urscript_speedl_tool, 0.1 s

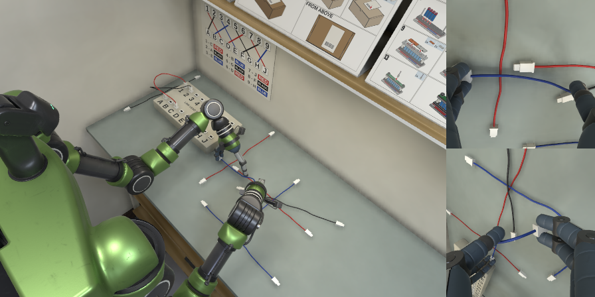R 113 1113 736, 16 87 47, -28 50 -82, 38, tips 0 -28 145, 12 27 147, -12 27 147. L 31 1183 939, 10 99 -10, 69 -14 -71, 121, tips 0 70 145, 12 -69 147, -12 -69 147. Base. Camera 1218, 0 76 65, 100 0 0

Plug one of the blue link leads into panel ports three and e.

speedl(in_tool([0.000, 0.000, 0.000, 0.00, 0.00, 0.00]), a=5) # right
rq_move(178) # right
set_thumb([0.000, 0.000, 0.000]) # right
set_index([0.000, 0.000, 0.000]) # right
set_middle([0.000, 0.000, 0.000]) # right
speedl(in_tool([-0.015, 0.026, -0.084, 0.00, 0.00, 0.00]), a=5) # left
rq_move(8) # left
set_thumb([0.000, 0.000, 0.000]) # left
set_index([0.000, 0.000, 0.000]) # left
set_middle([0.000, 0.000, 0.000]) # left
set_base([0.000, 0.000, 0.00])
